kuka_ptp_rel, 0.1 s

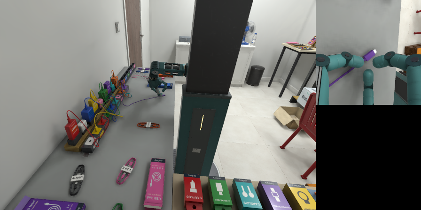R joints -94 -3 97 -32 -82 -156, 154 247 26, 26 -40 -88, -49 -84 24, 18, tips 0 -18 137, 15 9 136, -15 9 136. Torso joints 822. Base. Camera -902 167 580, 85 8 -53, 11 -99 1

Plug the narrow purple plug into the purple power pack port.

PTP_REL {A1 0.18, A2 -0.01, A3 -0.06, A4 0.23, A5 0.07, A6 0.17}
GRIP(19.9)
